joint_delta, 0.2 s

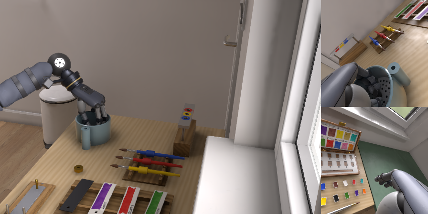R joints 104 9 -94 115 -114 93 -74, 437 61 1019, 0 0 -100, 100 0 0, 96, tips 15 -12 123, 21 106 124, 4 106 125, -13 107 122, -28 104 102. L joints -29 4 98 107 62 -83 -45, 27 620 803, 8 5 -100, -81 -58 -9, 14, tips 15 -31 124, 23 -60 125, 6 -60 125, -10 -43 56, -22 -42 51. Torso joints 671. Base. Camera 1062 119 1411, -73 54 -42, 58 82 4

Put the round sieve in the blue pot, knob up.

L494504505507505492509505t500502500i500496500m500496500r500501502l501502502 B500500500
